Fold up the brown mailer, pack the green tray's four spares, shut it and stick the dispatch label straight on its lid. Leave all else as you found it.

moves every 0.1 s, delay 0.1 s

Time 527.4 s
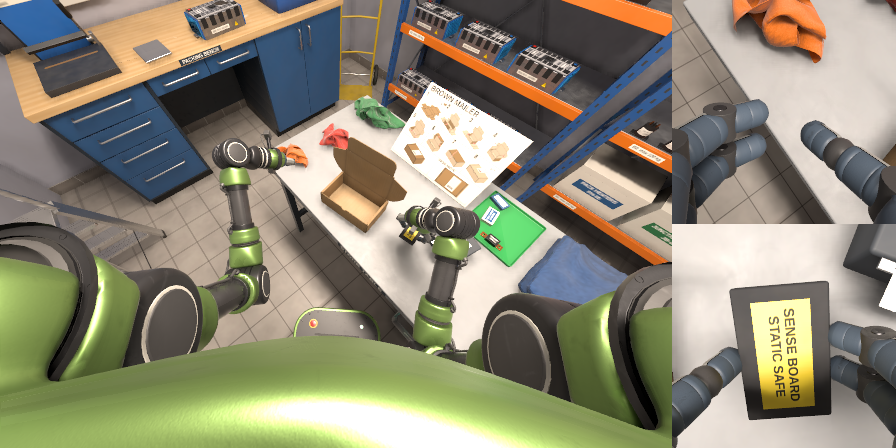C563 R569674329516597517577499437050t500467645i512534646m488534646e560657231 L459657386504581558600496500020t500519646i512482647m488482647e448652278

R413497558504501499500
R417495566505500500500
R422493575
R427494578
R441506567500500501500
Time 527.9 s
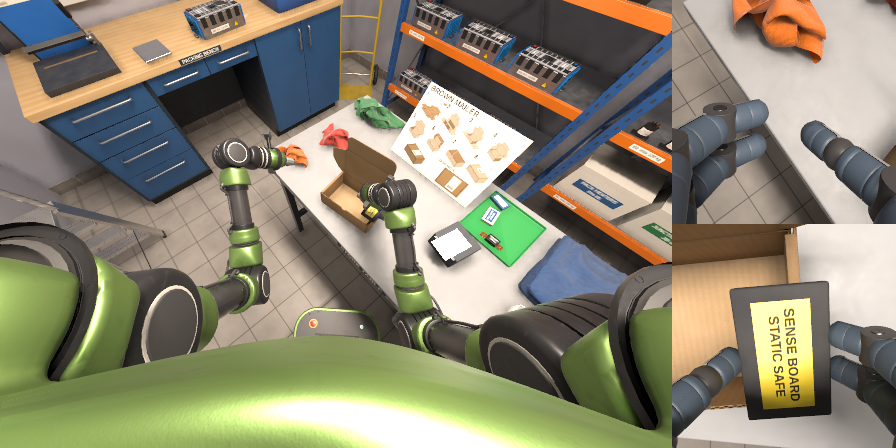C563 R538673352517596520576500435050t500467645i512534646m488533646e560656250 L459657386504581558600496500020t500519646i512482647m488482647e448652278

R458522550498500501500
R476540528496500502500
R488551513496500504500
R495552503497500504500
R499546499498500504500
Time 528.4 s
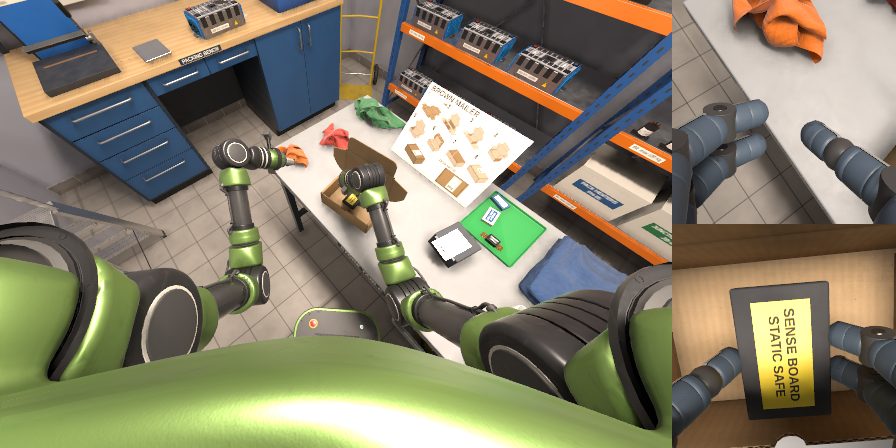C563 R524684367515598516576499435050t500467645i512534646m488533646e554653267 L459657386504581558600495500020t500519646i512482647m488482647e449652277

R500535499
R501524499
R501514499
hold
hold
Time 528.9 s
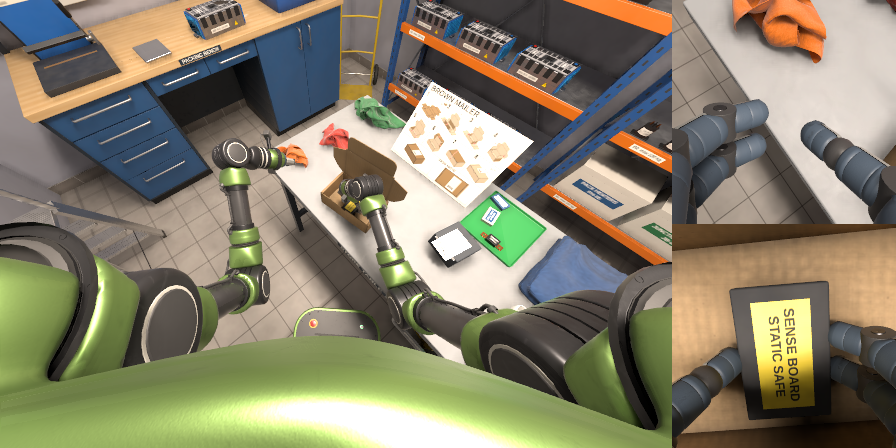C563 R524696367513598515576500435050t500467645i512534646m488533646e555653265 L459657386504581558600495500020t500519646i512482647m488482647e448652277

hold
hold
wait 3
R501500500
hold
hold
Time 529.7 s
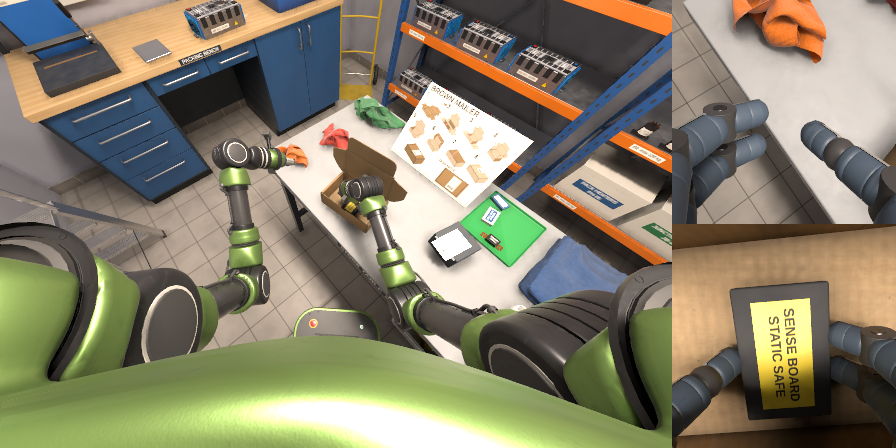C563 R524696367513598515576500435050t500467645i512534646m488533646e555653265 L459657386504581558600495500020t500519646i512482647m488482647e448652278

hold
R501500499t500509499i500492499m500491499
R501501499t500503500i500497500m500497500
R501499499t500499500i500501500m500501500
R501492499t500498500i500502500m500502500
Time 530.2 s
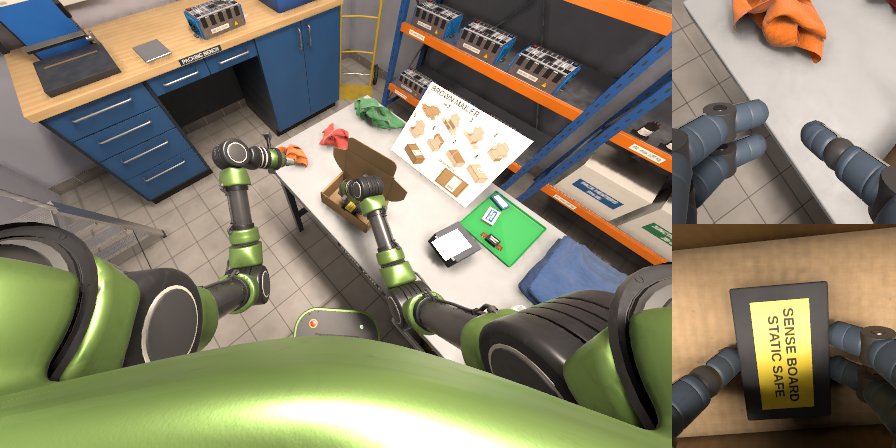C563 R524696368513598515576500435051t500466645i512534647m488533646e555653265 L459657386504581558600495500020t500519646i512482647m488482647e448652278

R500467501501500498500t500497500i500504500m500504500
R501440502503500496500t500497500i500505500m500505500
R505426496506500496500t500494500i500506500m500506500
R513429485507500497500i500504500
R530452463t500496500
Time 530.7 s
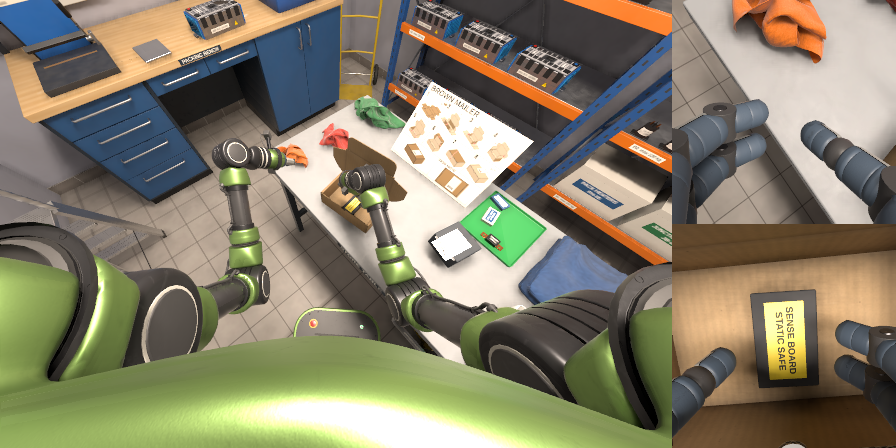C563 R525680368516597518576500435062t500460645i512540647m488539646e554653267 L459657386504581558600495500020t500519646i512482647m488482647e448652277

R547477442
R561497428499500499500
R568506424497500499500
R576508428495500500500
R582506434495501501500
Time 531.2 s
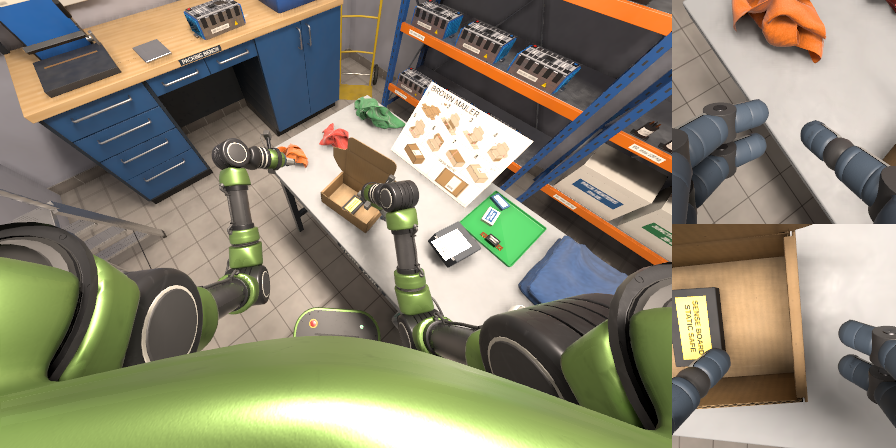C563 R544673346516596521576501436066t500458645i512541647m488541646e560657249 L459657386504581558600495500020t500519646i512482647m488482647e448652278

R585503442
R584501451498501501500
R579500468500501500500
R576502487501502499500
R579505510502502498500
